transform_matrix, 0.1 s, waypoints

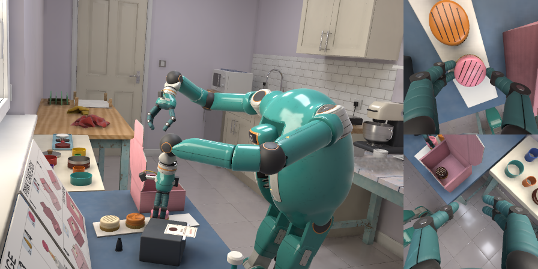R 500 -271 238, 35 42 -84, 77 -64 0, 44, tips 0 -31 146, 12 30 147, -12 30 147. L 583 151 42, 5 -13 -99, -32 -94 11, 54, tips 0 36 146, 12 -35 147, -12 -36 147. Base. Camera 894 1283 560, -35 -91 -21, -94 34 9
right matrix: 0.536 0.769 0.348 0.500 0.643 -0.639 0.422 -0.271 0.547 -0.002 -0.837 0.238; gripper: 0.044; thumb: 0.000 -0.031 0.146; index: 0.012 0.030 0.147; middle: -0.012 0.030 0.147
left matrix: 0.945 -0.323 0.051 0.583 -0.315 -0.940 -0.128 0.151 0.089 0.105 -0.990 0.042; gripper: 0.054; thumb: 0.000 0.036 0.146; index: 0.012 -0.035 0.147; middle: -0.012 -0.036 0.147
base: 0.000 0.000 0.000

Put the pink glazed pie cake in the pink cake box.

right matrix: 0.534 0.770 0.350 0.499 0.639 -0.638 0.429 -0.271 0.554 -0.005 -0.833 0.237
left matrix: 0.945 -0.323 0.052 0.564 -0.315 -0.940 -0.128 0.158 0.090 0.105 -0.990 0.102; gripper: 0.039; thumb: 0.000 0.032 0.146; index: 0.012 -0.032 0.147; middle: -0.012 -0.032 0.146
base: 0.000 0.000 0.001
